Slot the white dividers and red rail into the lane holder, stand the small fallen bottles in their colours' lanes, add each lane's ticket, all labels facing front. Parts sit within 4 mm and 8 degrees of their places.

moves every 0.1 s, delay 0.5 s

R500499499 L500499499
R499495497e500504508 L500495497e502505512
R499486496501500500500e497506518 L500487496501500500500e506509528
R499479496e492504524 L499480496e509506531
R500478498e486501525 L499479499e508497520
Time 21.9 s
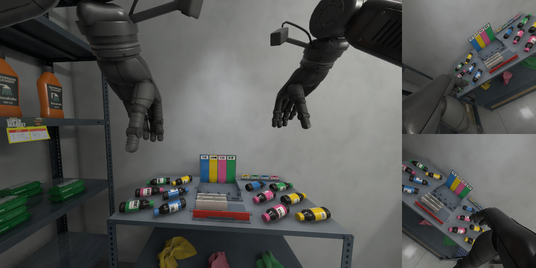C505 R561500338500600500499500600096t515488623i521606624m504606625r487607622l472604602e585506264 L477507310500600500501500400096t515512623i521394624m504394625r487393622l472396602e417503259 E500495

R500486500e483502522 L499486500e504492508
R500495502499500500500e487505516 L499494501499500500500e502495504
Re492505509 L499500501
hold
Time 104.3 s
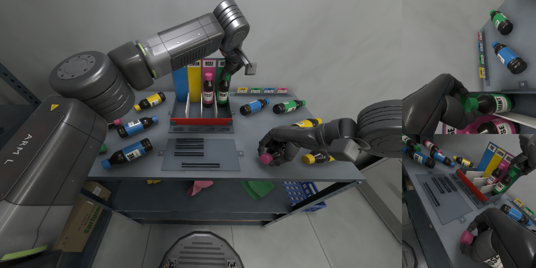C548 R550581302481598491447498585012t515529624i516567625m506545563r490543556l478542550e636546243 L526557379470585543418501442012t515472624i515435625m506455562r490457556l478458551e454529306 E502540

R516479510503500494500
R512485507
R506492503501500498500
R502496501501500499500
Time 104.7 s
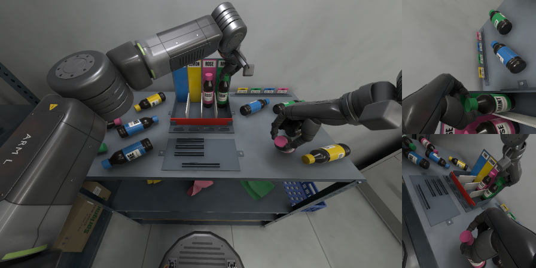C548 R557563307493600496447500585012t515529624i516567625m506545563r490543556l478542550e635540247 L525558380471585544418501443012t515472624i515435625m506455562r490457556l478458551e453529306 E502540

hold
hold
L498502499t501488497i502512497
L499503499t500496499i500504499
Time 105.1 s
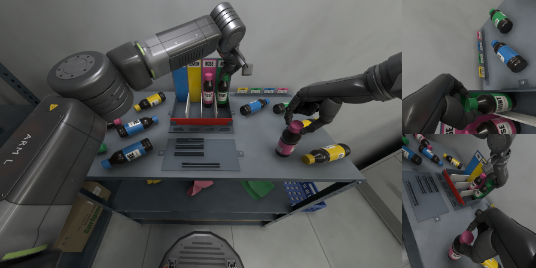C548 R563557310499600499447500585012t515529624i516567625m506545563r490543556l478542550e634538248 L525558380471585544418501443012t514472624i515435625m506455562r490457556l478458551e453529306 E502540

Lt500501500i500499500
R499497499 Lt500501500i500499500
R498490501500501500500 L498501499t501502500i500498500
R496480503500502500500 L498497499t501502500i500498500
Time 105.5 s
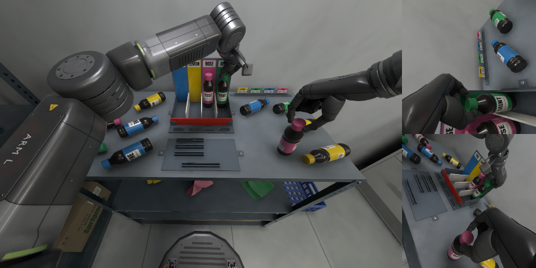C548 R563556311500600500447500585012t515529624i516567625m506545562r490543556l478542550e634538248 L525558380471585544418501443012t514472624i515435625m506455562r490457556l478458551e453529306 E502540

R489470509499505501500 L498487499t501505500i500496500m500501502r500501501l500501501
R482466515499509503500 L496476498499498500500m500501505r500500503
R473471525498514505500e481476532 L483471493496491500500m500501506r500502506l501502505
R467479533498518506500e477475534 L468474488492482499500t500501500i500499500m500500506r500501504l500501504
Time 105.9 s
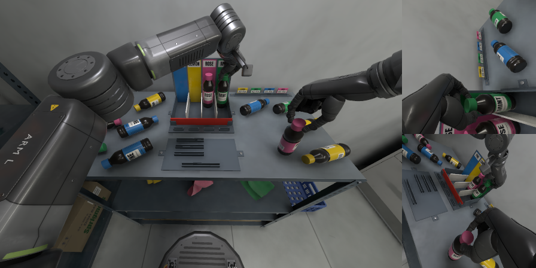C548 R563556311500600500447500585012t515529624i516567625m506545563r490543556l478542550e634538248 L525559380471585543418501443015t514474624i515433625m506455562r490457556l478458551e453530306 E502540

R462487538497521507500e473477537 L454483484489475498500m500500506r500503504l500501503
R459492540498523508500e470480537 L448492483488471498500m500500505r500502503l501502503
R459495541499523509500e468482535 L446499483487470497500m500501504r500501503l501501503
R460497541500523509500 L448503483487469496500m500500502r500500502
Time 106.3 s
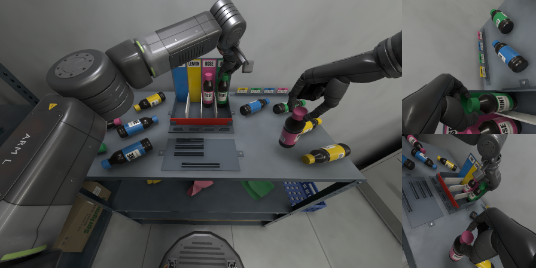C548 R559546315497600498454500589012t515529624i516567625m506545562r490543556l478542550e629531257 L524554380470586542419500441021t515478624i515429625m506456566r490457558l478459552e454526305 E502540

R460496541500523510500 L449507483488469495500r500500502
R459496539501523509500 L451511484489469494500r500500502l500500501
R459497539501523509500 L451517484489470493500l500500501e469505499
R459497539502523509500 L452521485490470492500
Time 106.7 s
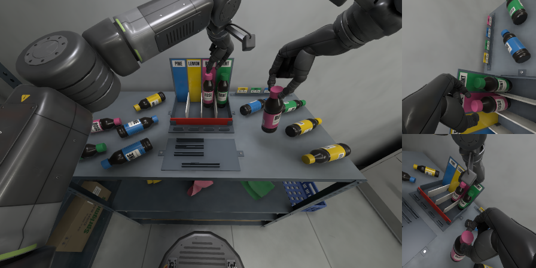C548 R545542329487599497479500598012t515529624i516567625m506545562r490543556l478542550e618523271 L508548374462591519441493419022t515479624i515428625m506456573r490461563l479462557e447521303 E502540

R459497539503523509500 L453525485491470491500
R460496538504523509500 L455528485492469490500
R466496532504519507500e456493518 L455529485493469490500
R475497523503514505500t503517495e465494512 L456531485494469490500
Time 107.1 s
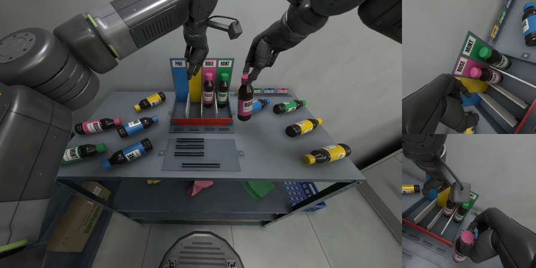C548 R530541345475597502509500600012t515529624i516567625m506545562r490543556l478542550e604518283 L490552367468594491476482405022t515479624i515428625m507456574r490460566l479461559e436522303 E502540

R486497512502508503500 L456531484495469489500
L459530484496470489500
L465526485497474490500
L474520489498480493500
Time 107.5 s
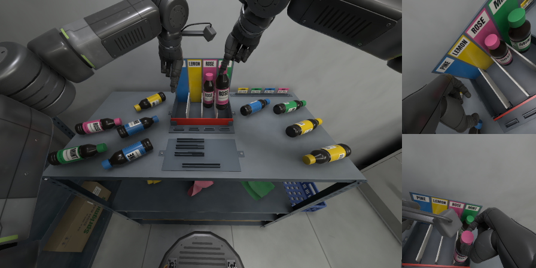C548 R515540360466593514537500593012t515529624i516567626m506545562r490543556l478542550e587515292 L473562361487595471511472405022t515479624i515428625m507456574r490460566l479461559e421528301 E502540

L485511493499488496500
hold
hold
hold
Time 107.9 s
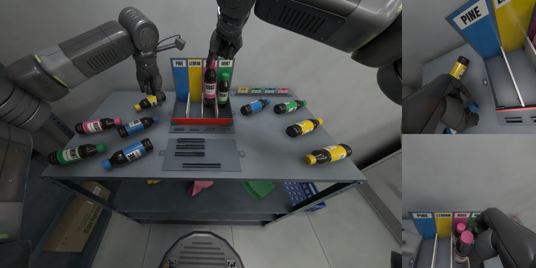C548 R510540365464592519546500589012t516529624i516567625m506545562r490543556l478542550e582514293 L460572356510593465539464415022t515479624i515428625m507456574r490460566l479461559e409535298 E502540

hold
hold
hold
R502499498 L502499499
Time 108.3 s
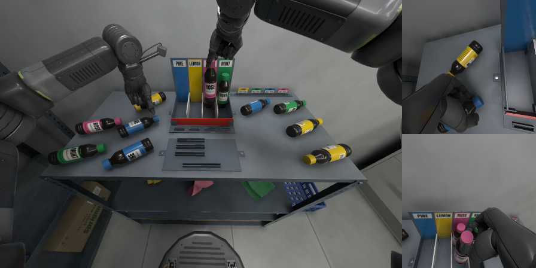C548 R510540365464591519546500589012t516529624i516567625m506545562r490543556l478542550e582514293 L453578353523591467552459425022t515479624i515428625m507456574r490460566l479461559e401539294 E502540

hold
hold
R502498499
L501499499
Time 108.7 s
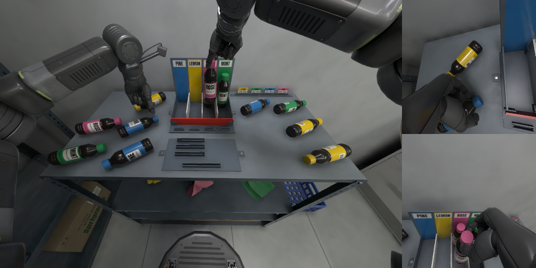C548 R510540365464591519546500589012t516529624i516567625m506545562r490543556l478542550e582514293 L453578353523591466551459425022t515479624i515428625m507456574r490460566l479461559e401539294 E502540

hold
R501499499501500501500 L501502499t500501500i500499500e501497500
R501500499502500502500 L501509499e500500500
R501503500503500503500 L502515499e499506500
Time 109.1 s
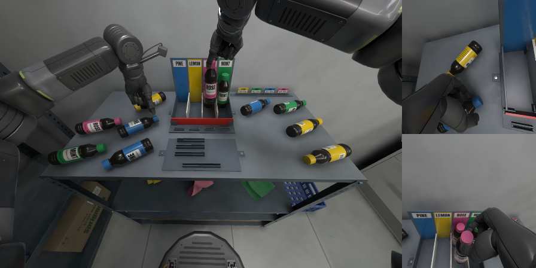C548 R510540365464591519546500589012t516529624i516567625m506545562r490543556l478542550e582514293 L454578353523591466551459425022t515479624i515428625m507456574r490460566l479461559e401539294 E502540

R501507502504501503500 L502521498e499510501
R501513503 L501519499e499510501
R501519503502500501500 L500515499
R501524502 L500510499
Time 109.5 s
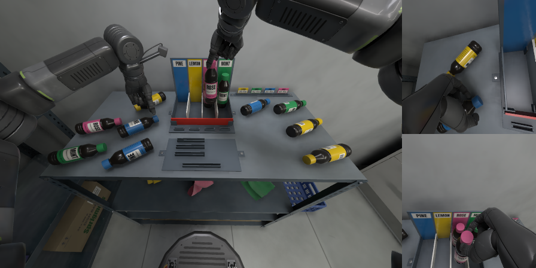C548 R510540366464591519546499589012t516529624i516567625m506545562r490543556l478542550e583514293 L454579353523591466551459425022t515479624i515427625m507456574r490460566l479461559e401539294 E502540

R501526502
R501523501
R501519501
R501510500
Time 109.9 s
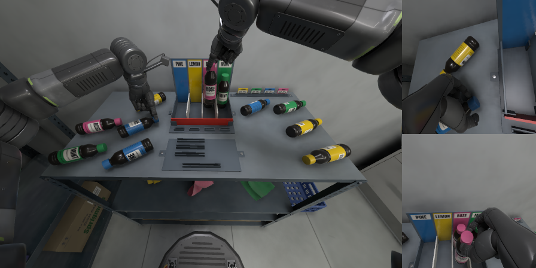C548 R510544367461589523547497588012t516529624i516567625m506545562r490543556l478542550e585517294 L454586353523591466551459425023t514480624i515427625m506456574r490460566l479461559e400542294 E502540

R501504499
hold
hold
R500499499t501517495i502482494 L501499499t500497500i500503500
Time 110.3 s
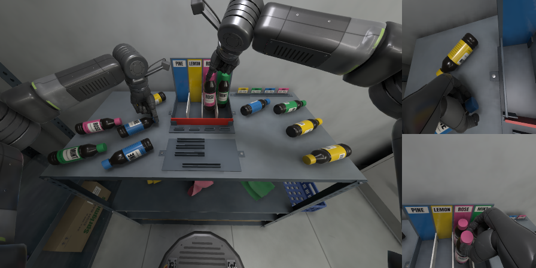C548 R510553368461589523546497589012t516529624i516567625m506545562r490543556l478542550e586522295 L454588353523591466551459425023t514480624i515427625m506456574r490460566l479461559e400543294 E502540

R500501500501500500500 L501500499t500495500i500505500
R500504500e498500501
R500506499 Lt500496500i500505500
Lt500496500i500505500
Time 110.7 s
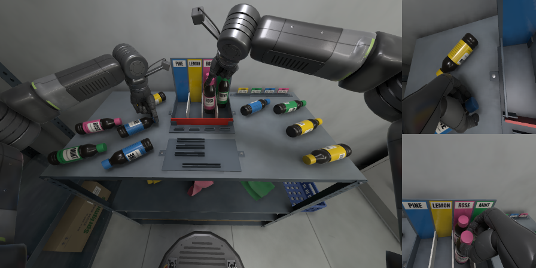C548 R510556368461589523546497589012t516529624i516567625m506545562r490543556l478542550e587523295 L454588353523591466551459425023t514480624i515427625m506456574r490460566l479461559e400543294 E502540

R501501498 Li500505500
Lt500501500i500501500
Lt501494498i501506498r500499499
Lt502487496i502512496m500500497r500500497l501499498
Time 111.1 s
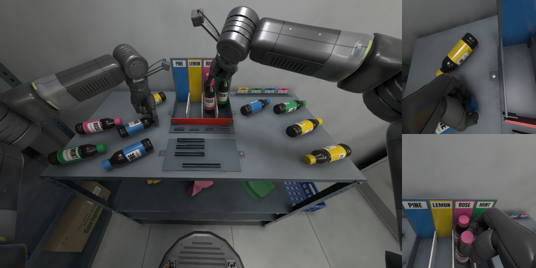C548 R510557369461589524546496589012t515529624i515566625m506545562r490543556l478542550e587523295 L454588353523591466551459425016t515475624i515431625m507456574r490460566l479461559e400543294 E502540

Lt502482495i502516495
Lm500500497r500500497l501499497
Li502516495m500500497r500500497
Lm500500497r500500497l500500498
R500501499t500509498i501491498 L500495498502500501500m500500497r500500497l500500498
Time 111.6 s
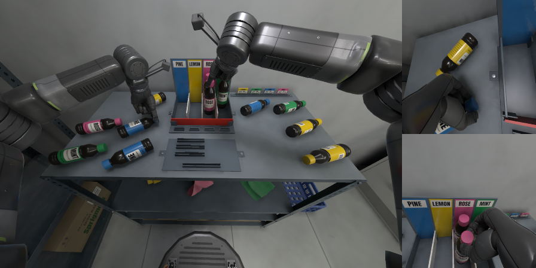C548 R510558369461589524546496589012t516529624i515566625m506545562r490543556l478542550e587523296 L454589353523591466551459425013t515474624i515434625m507456574r490460566l479461559e400543294 E502540

Rt499500500i500499500 L500489497505500504500
Rt500499500i500501500 L499479495511500507500m500500497r500500497l500500498
Rt500498500i500501500 L498468493516500511500
Rt500498500i500502500 L495459490518500512500m500500497r500499497l500499498
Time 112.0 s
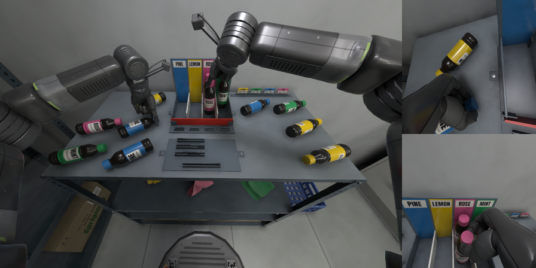C548 R510558369461589524546496589012t516529624i515566625m506545562r490543556l478542550e587523296 L454589353523591466551459425012t515473624i515435625m507456570r490460562l479460556e400543294 E502540

Rt500497500i500502500 L493453488517500512500
R501493499t500495500i500505500m500499504r500498504l500499503 L488451487514500510500m500499498l500499498
R501482499m500498507 L485449486511500508500e491476487
R505472495500498499500m500499508r500498507l501498506 L484448487507499505500m500499498r499499499l500499499e492471484
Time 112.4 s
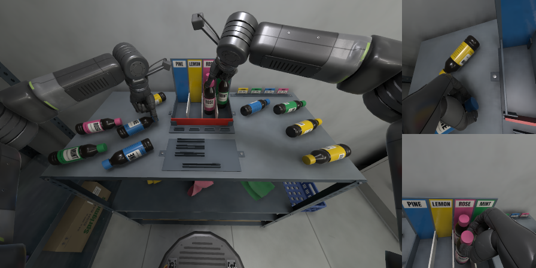C548 R510558369461589524546496589015t516527624i515568625m506545562r490543556l478542550e587523296 L454584353518595475553469421012t515473624i515435625m507456567r491460559l479460554e399540293 E502540

R513468489500495498500i501499500m500499507r500500504l501499503 L487447490504497502500e497462483
R526478479500491497500m500500505r500500504 L497451498503492499500e509460490
R540496468500488497500t499499500i500498500m500500502l500500502 L510457509503486497500r500498500e523461499
R550512461500486496500m500500502r500500502 L526468521504481495500e540463510
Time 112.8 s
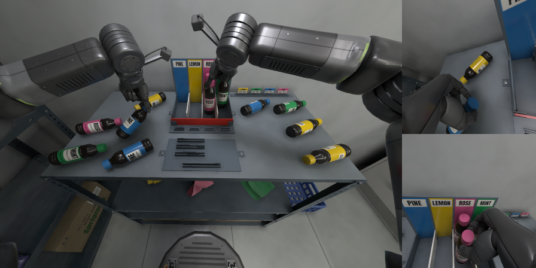C548 R510558369461589524546496589019t516525624i515571625m506545563r490543556l478541551e587523296 L450570350505600493556492418012t515473624i515435625m507456564r491459557l479459552e397534290 E502540

R553520458500486496500r500500502 L538478531506477495500e553468517
R552521457501486496500l500500502 L544486536508474494500e562479524
R551522456500486496500r500499501 L547491538508473495500e570490527
R551521457500486496500r500499501l501500501 L547493538508474495500e575498526
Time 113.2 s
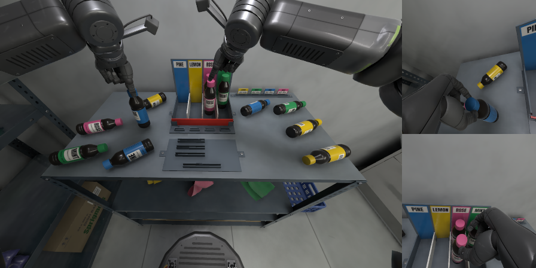C548 R516548364462590521539495592021t516522624i515573626m506543573r490541563l478540556e596520290 L446550348502600502561500421013t515473624i515435625m507455562r490458556l478458551e398518285 E502540

R551521457500486496500l501500501 L547493538509474496500e583502522
R551522457501486496500 L542494535509476497500
R550522456501486496500 L535495528508481498500
R549521457501487496500 L522496517505488499500
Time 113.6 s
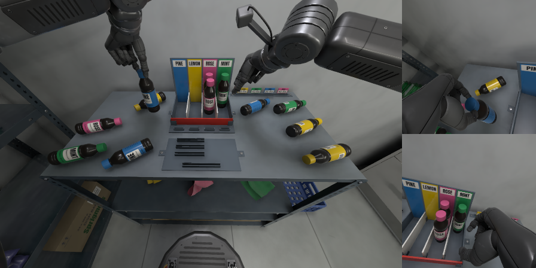C548 R535555348463592515522493597022t515521624i515572626m506543574r490541565l478539558e617528275 L459542360507599511582500443013t515473624i515435625m507455562r490457556l478458551e419509292 E502540

R549521457501486496500 L508497508503494499500
R549521457502486495500
R549521457502486495500
R545519460502488496500 L498499499501500500500
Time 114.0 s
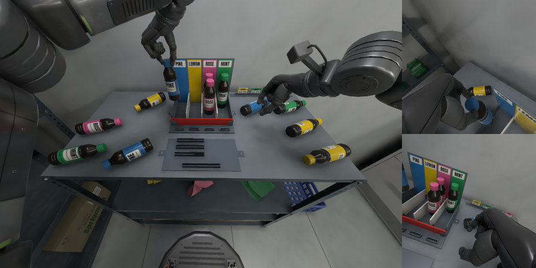C548 R554564332466593510504491599022t515521624i515572626m506543574r490540566l479539560e633539253 L476540374507597523596500472013t515473624i515435625m507455562r490457556l478458551e448511299 E502540

R538516468501490497500e498519449
R525511478501493498500e497513468
R512505489e499508485
L498497499
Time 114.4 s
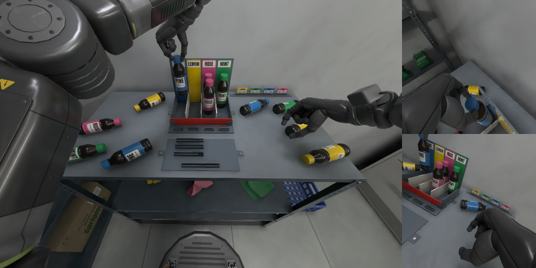C548 R570571319468595507488489599022t515521624i515572626m506543574r490540566l479539560e638547233 L480540378505596526598500479013t515473624i515435625m507455562r490457556l478458551e454513299 E502540

hold
hold
hold
hold
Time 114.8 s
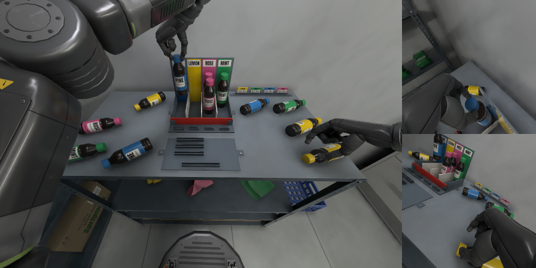C548 R586578306472596505475488596022t515521624i515572626m506543574r490540566l479539560e638554211 L480539378505596527598500479013t515473624i515435625m507455562r490457556l478458551e454513299 E502540

L499499498
R498499500 L498499498
hold
hold
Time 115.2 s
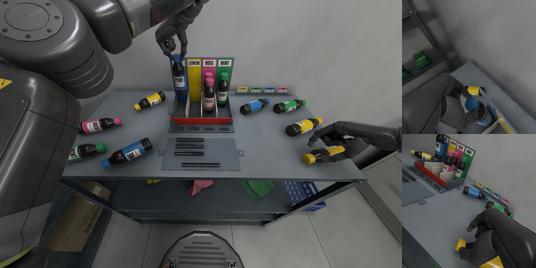C548 R586578305472596505474488596022t515521624i515572626m506543574r490540566l479539560e638554211 L479539378505596527598500479013t515473624i515435625m507455562r490457556l478458551e454513299 E502540

hold
R499505498t500499500i500501500 L498498498500501500500
R499513498 L498499498
R499519498 L497500499500502500500
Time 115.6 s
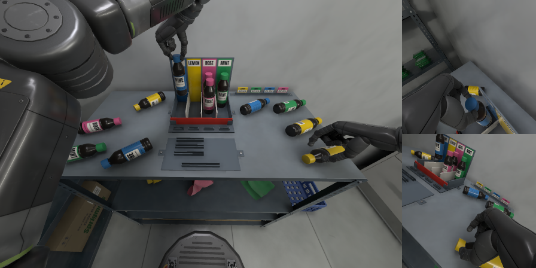C548 R586578305472596505474488596022t515521624i515572626m506543574r490540566l479539560e638554211 L479539378505596527598500479013t515473624i515435625m507455562r490457556l478458551e454513299 E502540

R499520499 L497501500500503501500
R499517499 L497505500
R498512499 L498509501501502501500
R498506499 L498516502
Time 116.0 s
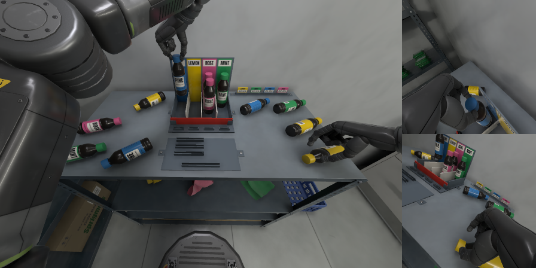C548 R586578305472596505474488596022t515521624i515573626m506543574r490540566l479539560e638554211 L479539378505596527598500479013t515473624i515435625m507455562r490457556l478458551e454513299 E502540

L498521503
R499499499 L498525502
L499525502
L500521501
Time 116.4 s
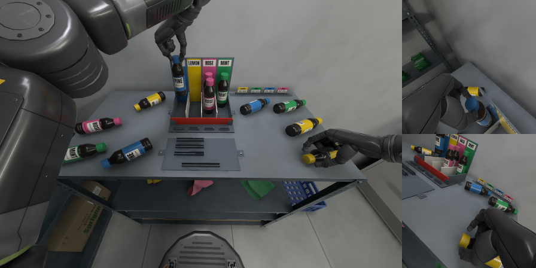C548 R586587305472596505474488596023t515520624i515573626m506543574r490540566l479539560e637554209 L479541378505596527597501476013t515473624i515435625m507455562r490457556l478458551e451513300 E502540

L499515500
L498507499
hold
hold
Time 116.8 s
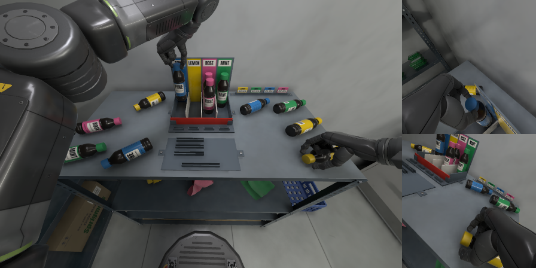C548 R586588305472596505474488596023t515520624i515573626m506543574r490540566l479539560e637554209 L479549379505596527597502475013t515473624i515435625m507455562r490457556l478458551e448517302 E502540

hold
R499500499t500503500i500497500 L500499499
Rt500505500i500494500 L500500500500499500500
R499500499t500505500 L500500500
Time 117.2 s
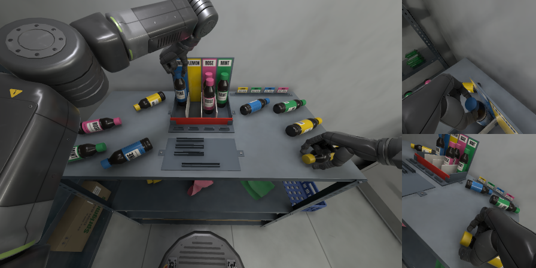C548 R586588305472596505474488596023t515520624i515573626m506543574r490540566l479539560e637554209 L479555380505596527597502475013t515473624i515435625m507455562r490457556l478458551e447519303 E502540

Rt500505500i500494500 L500501501500498500500
Rt500504500i500494500 L499503500
R499499499t500504500i500494500 L499505499
Rt500503499i500495499 L499504498t501484496
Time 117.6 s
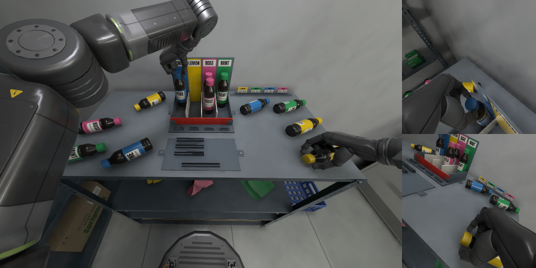C548 R586588305472596505474488596023t515521624i515573626m506543574r490540566l479539560e637554209 L479555380505596527597502475013t515473624i515435625m507455562r490457556l478458551e447519303 E502540

Rt501510497i502489496m500500498r500500498l500500498
Rt502516495i503484494m500500497r500500497
Rt502518495i503484494m500500497l501500497 L499502500
Ri502484495m500500497r500500497
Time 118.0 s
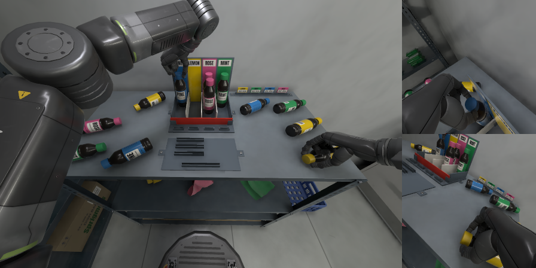C548 R586588305472596505474488596014t515526625i515567626m506543574r490540566l479539560e637554209 L479557381504596527597502477013t515473624i515435625m507455562r490457556l478458551e449521303 E502540

Rm500500497r500500497l501501498
Rm500500497l500500498
Rm500500497r500500497l500500498
R499497499 L499503499t500488497i502512497
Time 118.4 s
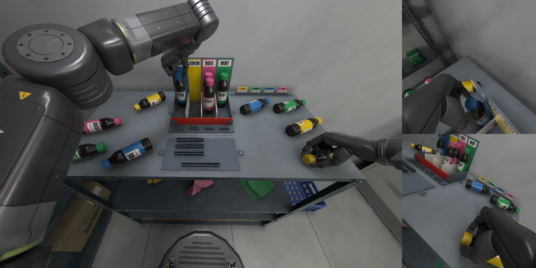C548 R586588305472596505474488596012t515527624i516565625m506543572r490540564l479539558e637554209 L479557381504596528597502477012t515472624i515435625m507455562r490457556l478458551e449521303 E502540

R498491499499500499500m500500497r500501497l500501498 Lt500496499i501504499
R495483500497501497500 Lt500501500i500499500
R491473504496505495500m500500497r500501498l500501498 Lt500501500i500499500
R487467510495511494500 Lt500502500i500498500
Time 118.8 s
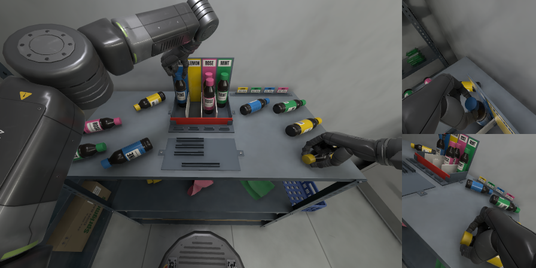C548 R586588305472596505474488596012t515527624i515565625m506543568r490540561l479540555e637554209 L479557381504596528597502477012t515472624i515435625m507455562r490457556l478458551e449521303 E502540

R483463517495520492500 Lt500502500i500498500
R480464522495526492500m500501499r500501499l500501499 L499497498t500504500i500497500
R481466523497530491500e495473567 L499487498t500503500
R484470521497531492500e489468564 L498476497499501499500t500502500i500498500m500501502r500501502l500501501e505494497
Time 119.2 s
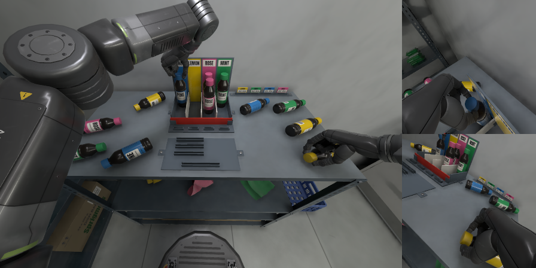C548 R585585305474596503475490596012t515527624i515565625m506543565r490541558l478541553e637554211 L479557381504596528597502477014t515474624i515433625m507455562r490457556l478458551e449521304 E502540

R489473516497532492500m500501499r499501499e485466558 L491469488496504498500i500498500m500502507r500502503l500502504e490483492
R494477511497532492500 L483475476493508497500m500502507r500503505l500501503
R500478505497530492500 L470488461490513496500m500501507r500502506l501501505e441480488
R505481500497527493500 L463507449487515495500t500501500m499500506e427485483
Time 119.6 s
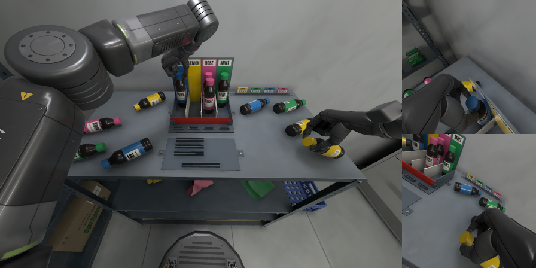C548 R579571313485599502504499600013t515527624i515565625m506544563r490542557l478542551e638546233 L479557381504596527597502477020t515477624i515430625m507455562r490457556l478458551e449521303 E502540

R514486492497518495500 L458520442485517495500r500500504l500500503e424485475
R521492485 L459525440485517496500l500500502e430493473
R526496481 L461526440485517497500r500500502l500500502e435505474
R526498481 L462526440484517498500e439514474
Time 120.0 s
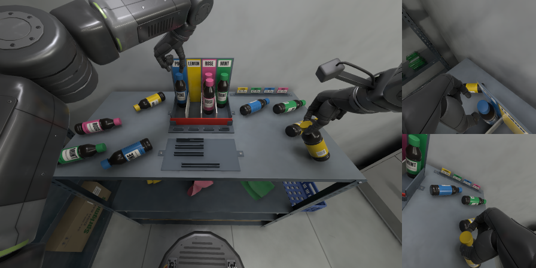C548 R577564318494600502539500592013t515527624i515565625m506545562r490542556l478542551e634537249 L476549375508597522596498471020t515478624i515428625m507457569r490459560l478460554e444516301 E502540

R523500484 L462525442484518499500e445517473
R520501486 L461526443484518499500l500501501e449518470
R516501488 L461526443485518500500
R512501490 L461527441485518500500
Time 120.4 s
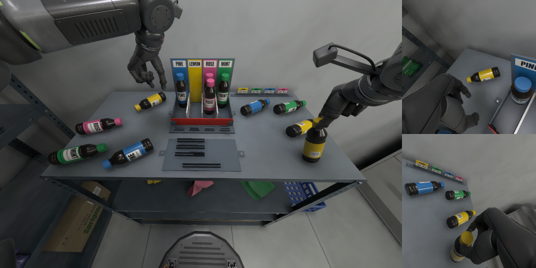C548 R585559314500600500557500582013t515527624i515565625m506545562r489542556l478542551e633534251 L460557352517599499586485451021t515479624i515428625m506457574r490460565l478460558e412512291 E502540

R506501494 L462526442485519501500
L463525443485519502500
L469521452488516502500
L477516463491513502500
